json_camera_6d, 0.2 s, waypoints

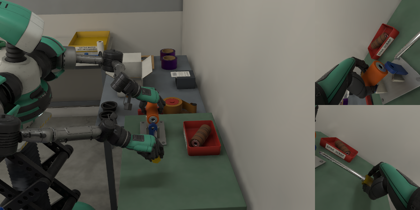R -12 189 1202, 34 76 55, 94 -32 -14, 9, tips 15 35 122, 14 72 124, 6 45 62, -10 43 56, -22 41 51. L -20 25 1423, 8 59 81, -99 13 0, 43, tips 16 -15 125, 24 -74 126, 7 -74 126, -10 -43 55, -22 -42 51. Camera 819, -1 -88 -48
{"right": {"position": [-0.012, 0.189, 1.202], "rotation": [-0.073, -0.563, 0.823, 0.937, -0.322, -0.137], "gripper": 0.009, "thumb": [0.015, 0.035, 0.122], "index": [0.014, 0.072, 0.124], "middle": [0.006, 0.045, 0.062], "ring": [-0.010, 0.043, 0.056], "little": [-0.022, 0.041, 0.051]}, "left": {"position": [-0.020, 0.025, 1.423], "rotation": [0.107, 0.800, -0.590, -0.991, 0.132, -0.001], "gripper": 0.043, "thumb": [0.016, -0.015, 0.125], "index": [0.024, -0.074, 0.126], "middle": [0.007, -0.074, 0.126], "ring": [-0.010, -0.043, 0.055], "little": [-0.022, -0.042, 0.051]}}

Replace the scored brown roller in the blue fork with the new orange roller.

{"right": {"position": [-0.013, 0.189, 1.202], "rotation": [-0.073, -0.565, 0.822, 0.936, -0.323, -0.138], "gripper": 0.000, "thumb": [0.022, 0.074, 0.099], "index": [0.027, 0.015, 0.088], "middle": [0.006, 0.045, 0.062], "ring": [-0.011, 0.043, 0.056], "little": [-0.021, 0.041, 0.051]}, "left": {"position": [-0.021, 0.040, 1.431], "rotation": [0.107, 0.799, -0.591, -0.991, 0.132, -0.001], "gripper": 0.029, "thumb": [0.018, -0.052, 0.114], "index": [0.022, -0.055, 0.121], "middle": [0.006, -0.055, 0.119], "ring": [-0.010, -0.043, 0.056], "little": [-0.022, -0.042, 0.050]}}
